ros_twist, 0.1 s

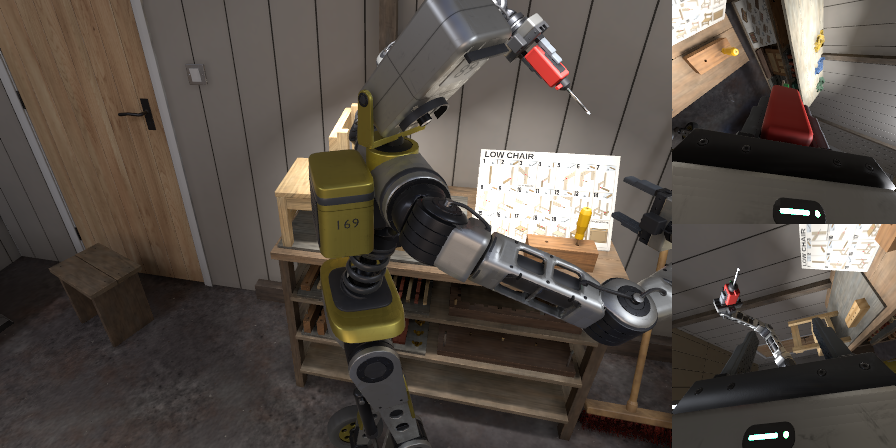R 540 -68 1137, -15 99 0, -2 -1 -100, 76. L 523 274 1340, 52 -57 -64, 25 -61 75, 42. Base. Camera -181 -791 1620, 11 84 -53, 99 -16 -4

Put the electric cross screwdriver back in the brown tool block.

right_twist: {linear: {x: 0.000, y: 0.000, z: 0.000}, angular: {x: 0.00, y: 0.00, z: 0.00}}
right_gripper: {position: 0.076}
left_twist: {linear: {x: 0.000, y: 0.000, z: 0.000}, angular: {x: 0.00, y: 0.00, z: 0.00}}
left_gripper: {position: 0.032}
cmd_vel: {linear: {x: 0.196, y: -0.004}, angular: {z: -0.26}}
